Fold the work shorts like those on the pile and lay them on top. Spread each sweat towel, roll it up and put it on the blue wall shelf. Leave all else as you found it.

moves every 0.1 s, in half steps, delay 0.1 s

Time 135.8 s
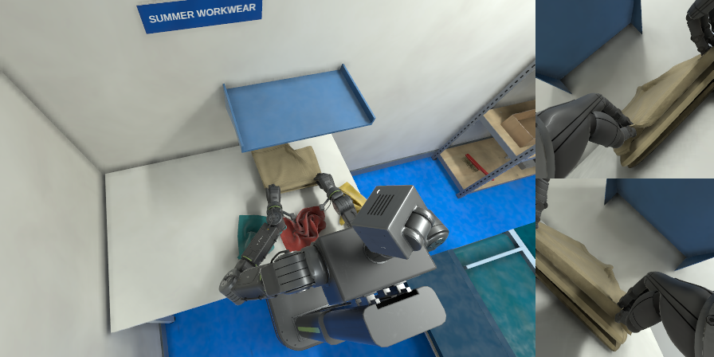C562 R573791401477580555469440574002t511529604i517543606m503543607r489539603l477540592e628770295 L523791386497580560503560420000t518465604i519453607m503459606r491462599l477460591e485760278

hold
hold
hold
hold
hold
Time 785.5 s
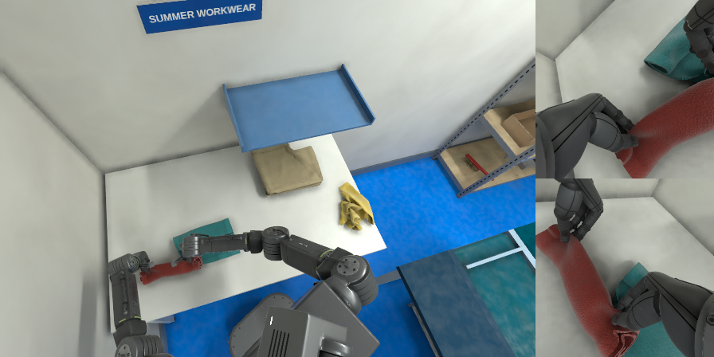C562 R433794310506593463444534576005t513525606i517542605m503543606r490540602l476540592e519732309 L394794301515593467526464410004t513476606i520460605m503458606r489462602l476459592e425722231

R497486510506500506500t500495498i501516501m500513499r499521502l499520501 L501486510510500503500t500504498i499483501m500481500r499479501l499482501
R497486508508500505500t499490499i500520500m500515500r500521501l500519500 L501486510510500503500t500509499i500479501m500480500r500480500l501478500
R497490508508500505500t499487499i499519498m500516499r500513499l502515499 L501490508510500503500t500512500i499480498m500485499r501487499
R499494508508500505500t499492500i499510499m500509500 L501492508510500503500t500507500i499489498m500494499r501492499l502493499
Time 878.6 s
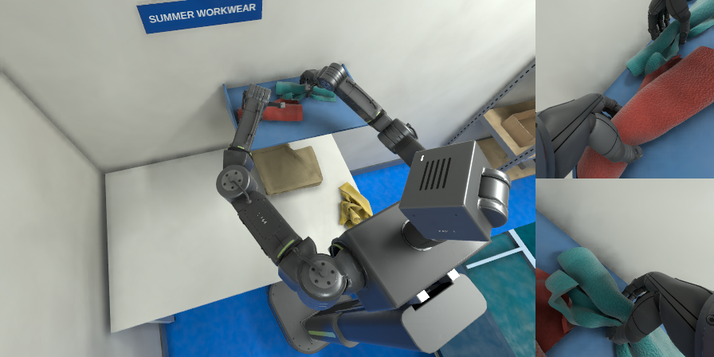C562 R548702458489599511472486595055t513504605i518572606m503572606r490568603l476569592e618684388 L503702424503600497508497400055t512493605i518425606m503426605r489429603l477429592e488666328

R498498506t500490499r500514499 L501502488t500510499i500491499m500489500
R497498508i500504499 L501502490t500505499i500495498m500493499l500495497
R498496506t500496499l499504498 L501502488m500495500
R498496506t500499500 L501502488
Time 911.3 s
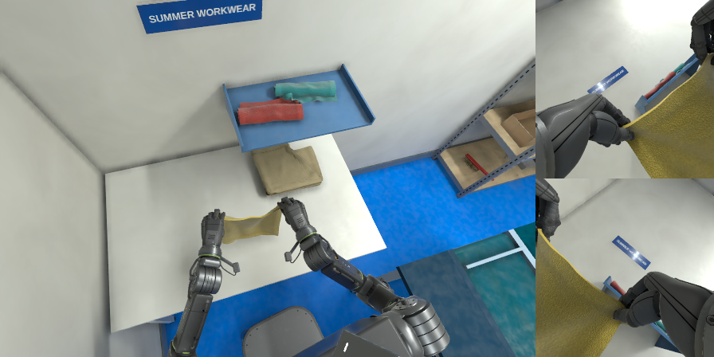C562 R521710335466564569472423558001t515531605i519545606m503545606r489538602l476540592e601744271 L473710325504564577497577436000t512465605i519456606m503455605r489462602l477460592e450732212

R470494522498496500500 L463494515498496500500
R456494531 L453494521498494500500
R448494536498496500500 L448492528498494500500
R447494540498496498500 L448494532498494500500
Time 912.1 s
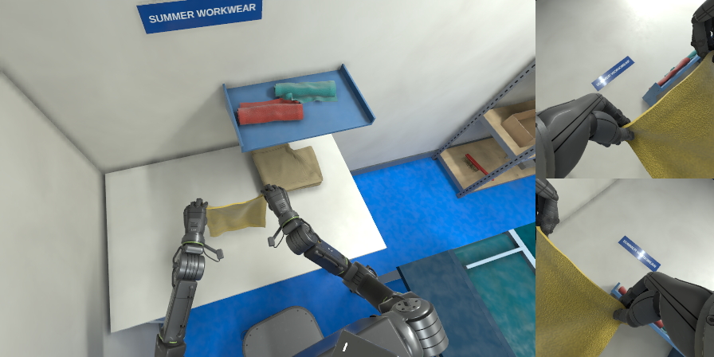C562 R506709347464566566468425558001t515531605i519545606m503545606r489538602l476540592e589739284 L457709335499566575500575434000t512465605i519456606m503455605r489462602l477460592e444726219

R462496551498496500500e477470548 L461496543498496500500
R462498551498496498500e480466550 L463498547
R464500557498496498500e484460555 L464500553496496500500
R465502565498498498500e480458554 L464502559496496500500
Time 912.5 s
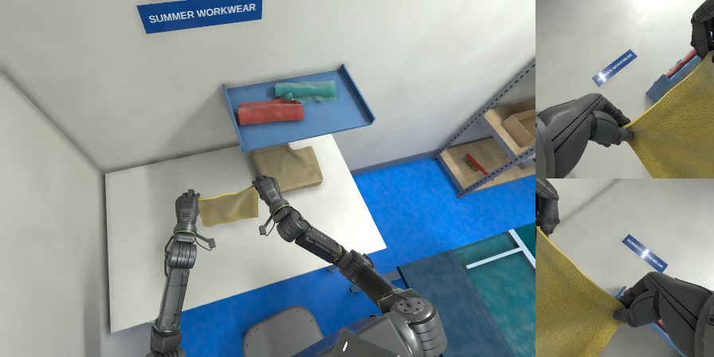C562 R499709356464567564467426558001t515531605i519545606m503545606r489538602l477540592e585734292 L450709343498567574502574433000t512465605i519456606m503455605r489462602l477460592e442722225

R467506569496498498500e475460546 L466506563
R469508564496498498500e477460540 L468508560496498500500
R476512550e482470529 L475512546496498500500
R484518529498498500500 L486516529
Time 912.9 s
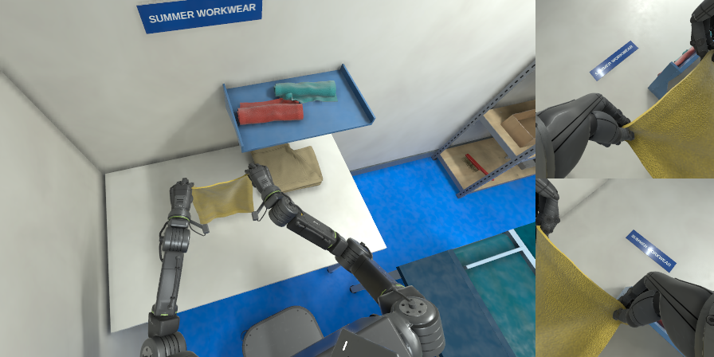C562 R493710367464569563465428560001t515531605i519545606m503545606r489538602l476540592e582727299 L445711353498569572503572431000t512465605i519456606m503455605r489462602l477460592e442717233

R496532504 L496530504
R505542486 L505542484
R510552471 L510552471
R514554465 L512554465
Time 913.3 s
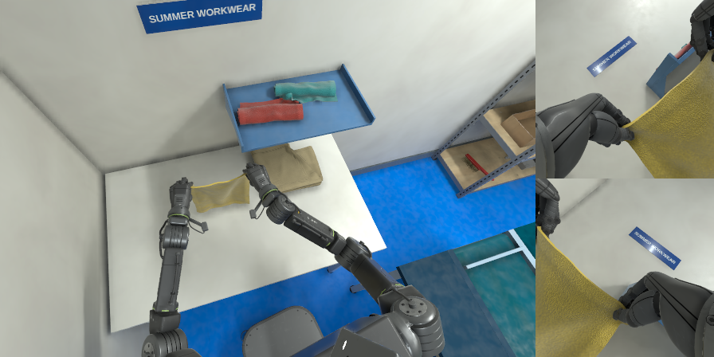C562 R492717367463569562465428560001t515531605i519545606m503545606r489538602l476540592e583729297 L444717352497569572503572431000t512465605i519456606m503455605r489462602l477460592e443720232

R513552461 L513552463
R513550461 L513550461
R513550459 L513548459
R515548459 L513548457
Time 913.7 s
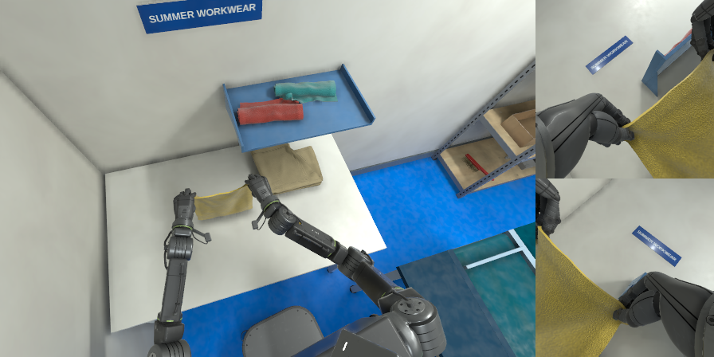C562 R494726360463569562465428560001t515531605i519545606m503545606r489538602l476540592e586735290 L446726346497569572503572431000t512465605i519456606m503455605r489462602l477460592e445725225

R515546457e522522466 L515546455
R515544455 L517546455
R515544455 L517544455
R515546453 L517544455
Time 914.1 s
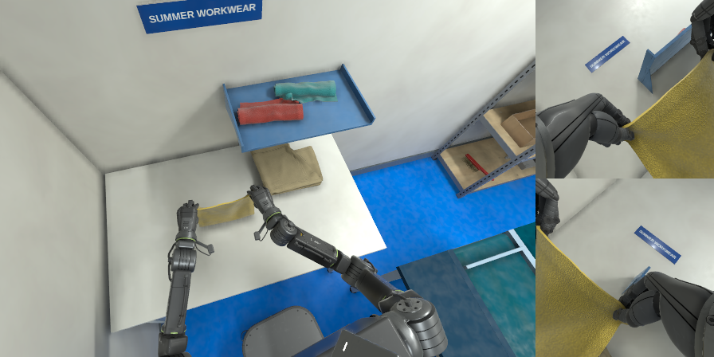C562 R496733353463569562465428560001t515531605i519545606m503545606r489538602l476540592e589739284 L448734339497569572503572431000t512465605i519456606m503455605r489462602l477460592e448730217

R517544453500498500500 L515544453
R516544451 L514544451
R516542451 L516544451
R516542451 L516542451
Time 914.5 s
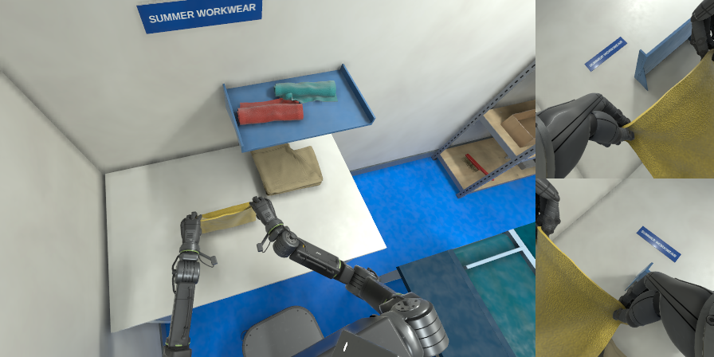C562 R499741345463569562465428559001t515531605i519545606m503545606r489538602l476540592e593742277 L450741331497569572503572431000t512465605i519456606m503455605r489462602l477460592e451733209

R516544451 L516542451
R514544451 L516542451
R514542451500498500500e521512460 L516542451
R514542451e521510462 L517544453
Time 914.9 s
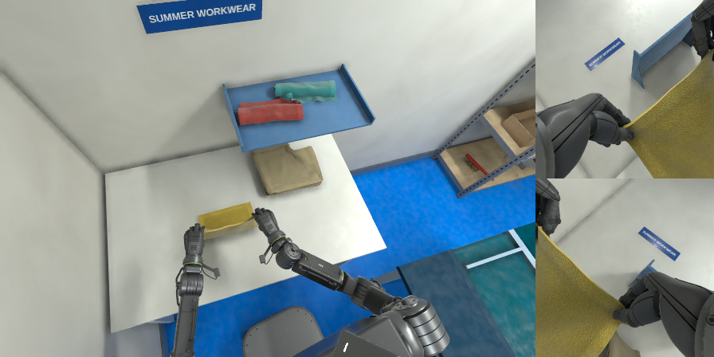C562 R501748337463569562464428559001t515531605i519545606m503545606r489538602l476540592e596745269 L453748323497569572503572431000t512465605i519456606m503455605r489462602l477460592e454736201

R517542453 L517544453
R517544453 L517544453
R515546453 L515544453
R515546453 L515544455
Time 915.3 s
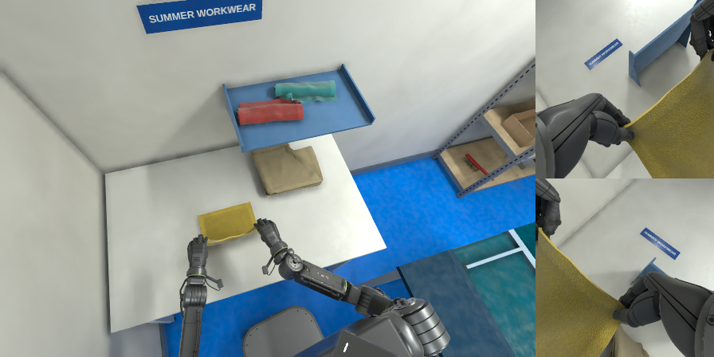C562 R503756330462569562464428559001t515531605i519545606m503545606r489538602l476540592e599747261 L455756315497569572503572431000t512465605i519456606m503455605r489462602l477460592e458738194

R515546453 L515544455
R515544455 L515546455
R515544455498498500500 L515546455498500500500
R515546455 L515546455
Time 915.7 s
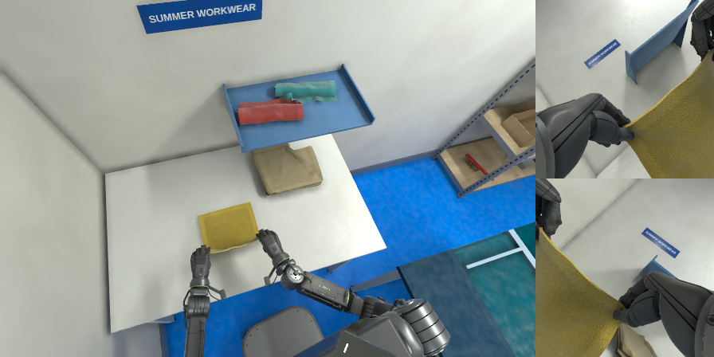C562 R506763322462569561464428559001t515531605i519545606m503545606r489538602l476540592e601748254 L457763308497569572503572431000t512465605i519456606m503455605r489462602l477460592e462738187

R515546455 L515544455
R515546455 L515544455
R515544455500500498500e515500479 L515546455
R515546455 L515546455498500500500
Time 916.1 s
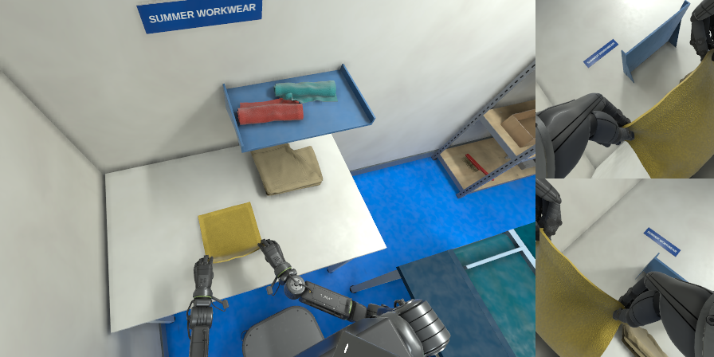C562 R508771315462570561463428559001t515531605i519545606m503545606r489538602l476540592e604748249 L460771301497570572503572430000t512465605i519456606m503455605r489462602l477460592e465739182

R515544455 L515544455
R515546455 L515542455
R515544453498498500500 L515544453
R517544453 L515544453
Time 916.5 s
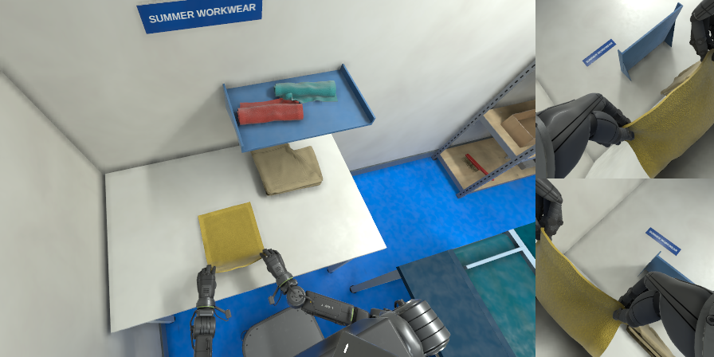C562 R510779307462570560463429560001t515531605i519545606m503545606r489538602l476540592e606747246 L462779293497570571503571430000t512465605i519456606m503455605r489462602l477460592e469738177

R517542453 L517544453
R517544453 L517544453
R515542453 L517542453498500500500
R514542451 L515542453
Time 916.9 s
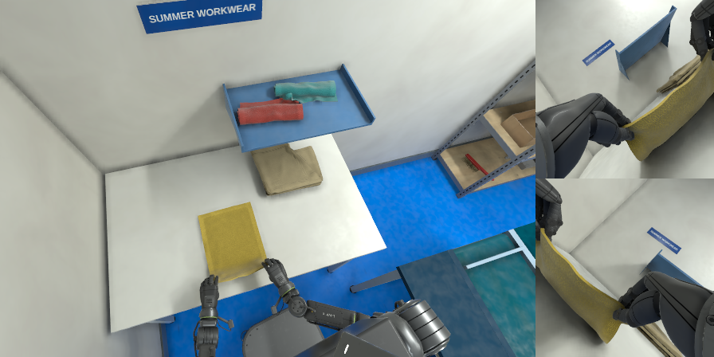C562 R512786300462570560463429560001t515531605i519545606m503545606r489538602l476540592e608747244 L464786285497570571503571430000t512465605i519456606m503455605r489462602l477460592e472738173

R516542451500498498500 L514540451
R516540451 L516540451
R516540451 L516540451
R515538453500498500500 L516538451
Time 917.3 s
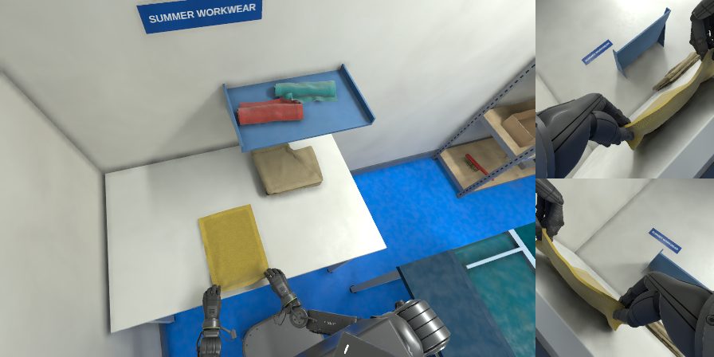C562 R515793292462571560462429559001t515531605i519545606m503545606r489538602l476540592e608747242 L466793277497571571503571429000t512465605i519456606m503455605r489462602l477460592e475737170

R513532459 L513532457
R512524467 L512526467
R509516479498498500500 L507516479
hold
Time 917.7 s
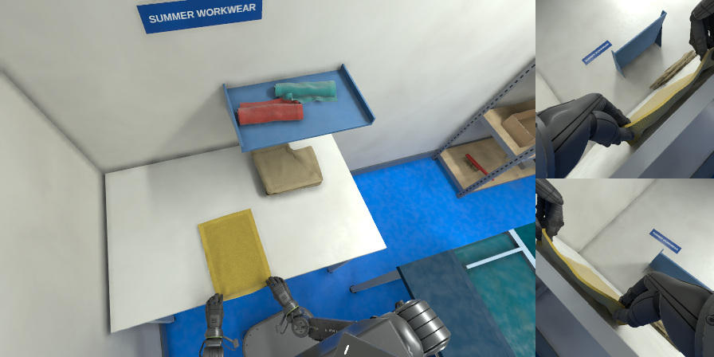C562 R516797286461571559461429559001t515531605i519545606m503545606r489538602l476540592e608747241 L468798271497571571503571429000t512465605i519456606m503455605r489462602l477460592e477737168

hold
L502500500
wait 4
R500500502 L502500502
hold
hold
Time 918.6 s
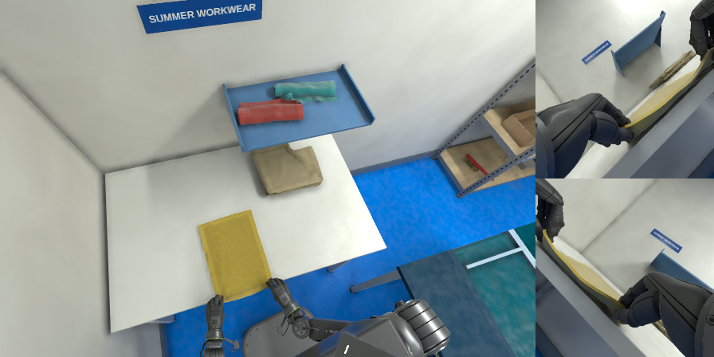C562 R517798285461571559461430559001t515531605i519545606m503545606r489538602l476540592e609747241 L468798271497571570503571429000t512465605i519456606m503455605r489462602l477460592e477737168

hold
Rt501526488 Li497517493
Rt500515493i498494497m501499498r499508502l498507502 Lt502485494i498507497m500498499r499492502l497492502
Rt498493500i499513501m500514500r498519502l497522502 Lt501510500i499487501m500483501r497477502l496479503
Rt498476500i499525500m500523500r499530501l499529500 Lt501527499i499476500m500474500r498468500l500470500
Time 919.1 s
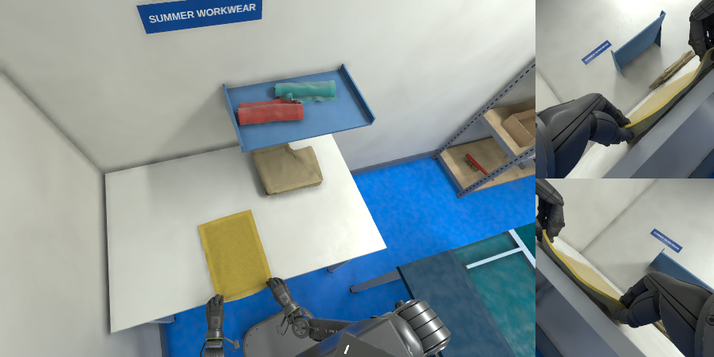C562 R516798285461571559461430559003t514532604i518547606m503548606r488547604l474548594e609747241 L468798271497571570503571429002t511467605i518455606m503450606r488453604l474451594e477737168

R502500498t498472500i500524499m500526499r501526499l501524498 Lt502529499i500471499m501478500r500475499l502475498
Rt499480499i500518498m500516499r502515498 Li500480497m500487499r502487498
Rt500492499i500508499r501507498l502507498 Lt500509499i500491498r503495499l502493498
Ri500503500l502503499 Lt500502500r502498499l501496499
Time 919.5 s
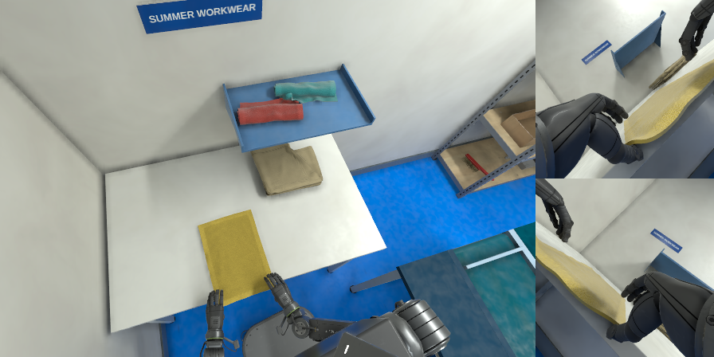C562 R517798285461571559461430559054t512506604i518573605m503573605r489572602l475572592e609747241 L468798271497571570503571429055t512495605i518427605m503428605r489428603l476427592e477737168

Rr500502500
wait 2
L500500500
R502502500 L500502500
R502504500
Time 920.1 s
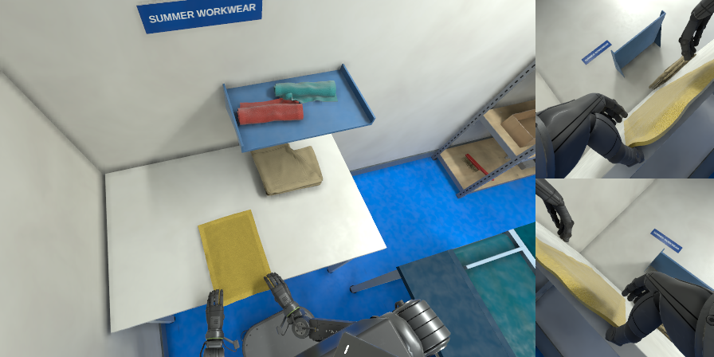C562 R517798285461571559461430559055t513505604i518573606m503573605r489574602l477574592e609747241 L468798271497571570503571429055t512495605i518427605m503427605r490427602l477425592e477737168

R500504500 L502504500
R500506500 L502506500
R500506500 L502506502
R500508502 L502506502
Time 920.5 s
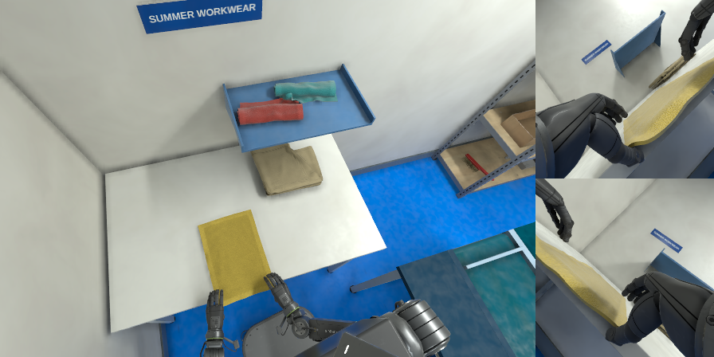C562 R516799285461571559461430559055t513505604i518573606m503573605r489574602l477574592e608747241 L468799271497571570503571429055t512495605i518427605m503427605r490427602l477425592e477737168

R498508502 L504506504
R494508502 L504506506
R494506502 L506508506
R494506502 L506508506
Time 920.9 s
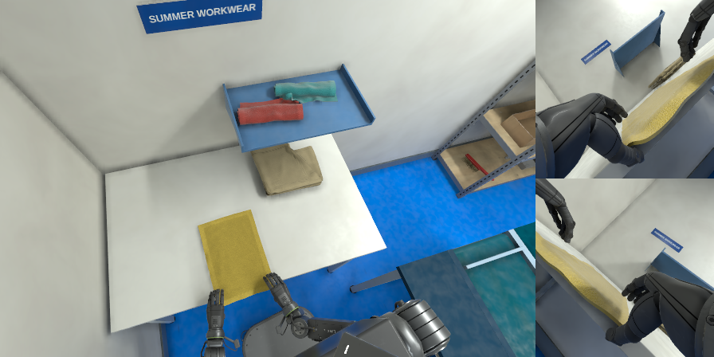C562 R516801286461571559461430559055t513505604i518573606m503573605r489574602l477574592e607747241 L469800272497571571503571429055t512495605i518427605m503427605r490427602l477425592e477738169

R494506502 L506506506
R492506501 L506506506
R494506500 L506506506
R494506502 L506506506
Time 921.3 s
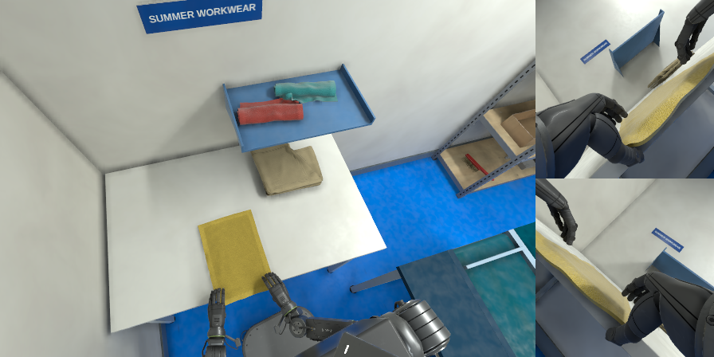C562 R514802286461571559461430559055t513505604i518573606m503573605r489574602l477574592e605747242 L470802273497571570503571429055t512495605i518427605m503427605r490427602l477425592e478739171

R494506502 L506506506
R494506502 L506506506
R494508500 L506506506
hold
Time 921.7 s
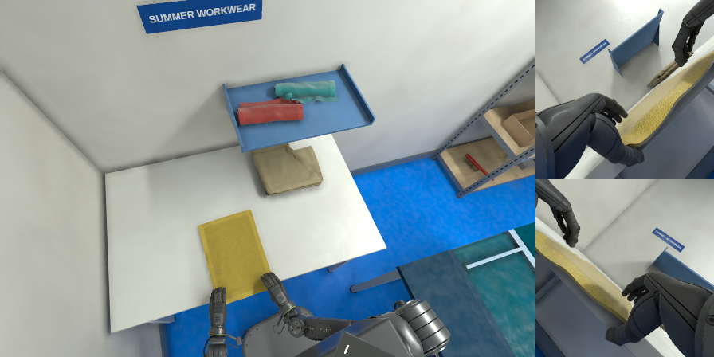C562 R513803286461571559461430559055t513505604i518573606m503573605r489574602l477574592e603748242 L471803274497571571503571429055t512495605i518427605m503427605r490427602l477425592e479740172

hold
hold
L502500500
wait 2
R502500498 L504502496
L503502492
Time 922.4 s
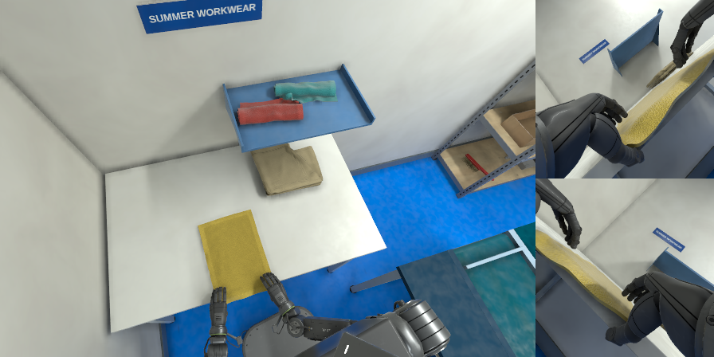C562 R513803286461571559461430559055t513505604i518573606m503573605r489574602l477574592e602748242 L471803274497571570503571429055t512495605i518427605m503427605r490427602l477425592e479740172

R502502496 L505504488
R502502496 L505504488
R504502496 L505504488
L503504490
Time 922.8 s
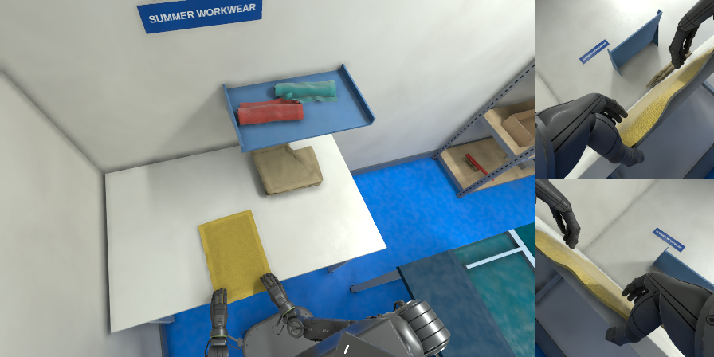C562 R513804285461571559461430559055t513505604i518573606m503573605r489574602l477574592e602748242 L472804272497571570503570429055t512495605i518427605m503427605r490427602l477425592e480740171

L504502494
R502500498
hold
hold
hold
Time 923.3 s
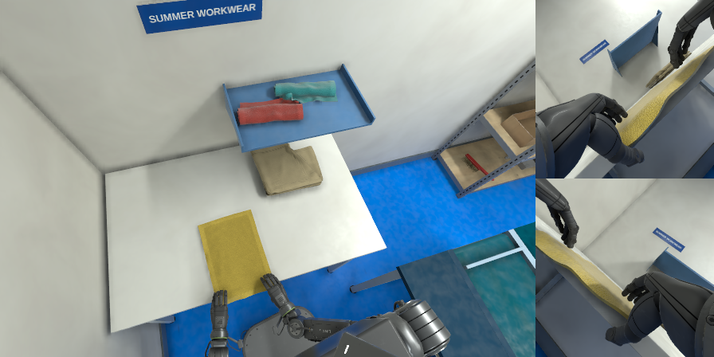C562 R513804285461571559461430559055t513505604i518573606m503573605r489574602l477574592e603748242 L472804271497571570503571429055t512495605i518427605m503427605r490427602l477425592e480739171

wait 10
R500500502 L500498504
R500498504 L499498510
R498498506 L497498514
R500498506 L497498514
L497498510
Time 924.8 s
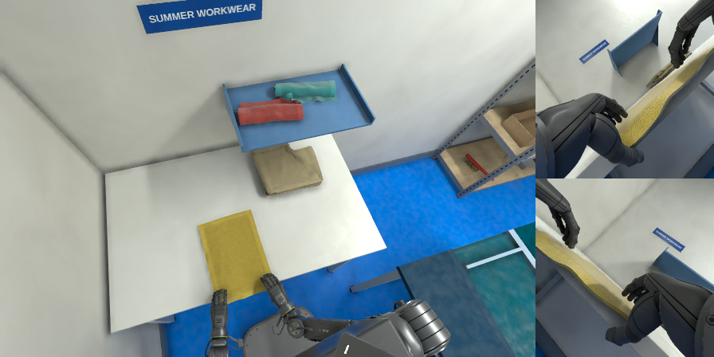C562 R513804286461571559461430559055t513505604i518573606m503573605r489574602l477574592e602748242 L471804273497571571503571429055t512495605i518427605m503427605r490427602l477425592e479740172

hold
hold
hold
R502498498t500503500i500499500m500497500r500497500l500497500 L502498498t500498500i500503500m500503500r500503500l500502500
R502496496t500506500i500496500m500495500r500495500l500494500 L502496498t500496500i500505500m500505500r500505500l500505500
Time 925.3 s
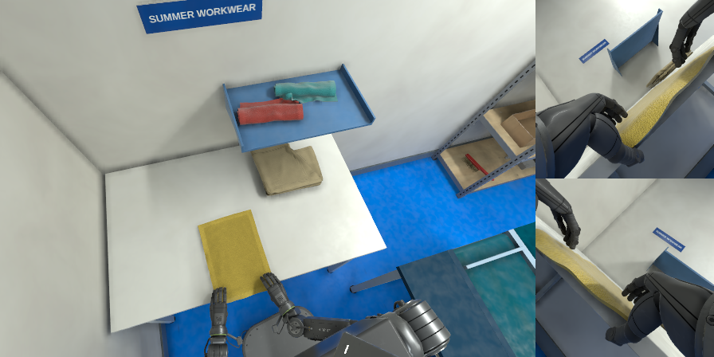C562 R513804286461571559461430559055t513505604i518573606m503573605r489574602l477574592e602748243 L471804274497571570503571429055t512495605i518427605m503427605r490427602l477425592e479740173

R502494496m500495500r500495500 L502494496i500505500m500505500r500505500
R502492496t500505500i500496500m500495500r500495500l500495500 L504490496t500496500i500505500m500505500r500505500l500504500
R502492496t500504500i500496500m500495500r500495500l500495500 L504488496t500497500i500505500m500505500r500505500l500505500
R502490494t500504500i500495500m500495500r500495500l500495500 L504488496t500496500i500505500m500505500r500505500l500505500
